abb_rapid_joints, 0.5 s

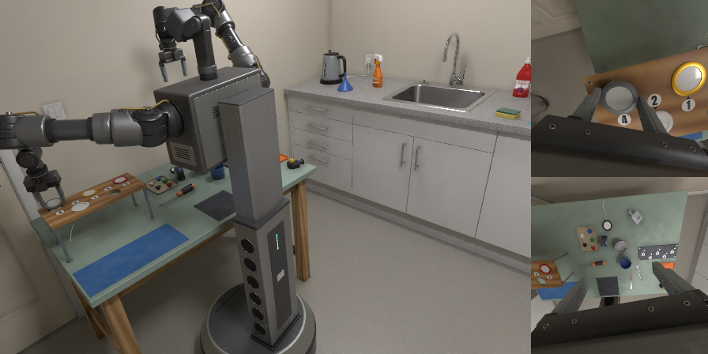R joints 140 18 -134 79 -78 50 138, 564 -265 515, 0 0 -100, 0 -100 0, 110. L joints 105 53 -124 88 -61 10 -89, 557 449 205, 11 -8 -99, -57 -82 1, 64. Torso joints 810. Base. Camera -879 863 870, 57 -68 -47, -79 -60 -10
T_ROB_R: MoveAbsJ [139.5,17.7,-133.9,78.9,-77.7,50.0,137.9], vmax, fine, tool0;
T_ROB_R: g_MoveTo 110.0;
T_ROB_L: MoveAbsJ [105.2,52.8,-123.6,88.1,-61.2,10.0,-88.9], vmax, fine, tool0;
T_ROB_L: g_MoveTo 63.5;
Set_torso [810.4];
Set_base [0.0,0.0,0.0];

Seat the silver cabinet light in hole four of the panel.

T_ROB_L: MoveAbsJ [104.3,52.7,-123.6,87.6,-60.1,9.4,-89.2], vmax, fine, tool0;
T_ROB_L: g_MoveTo 52.4;
Set_base [0.1,0.0,0.0];
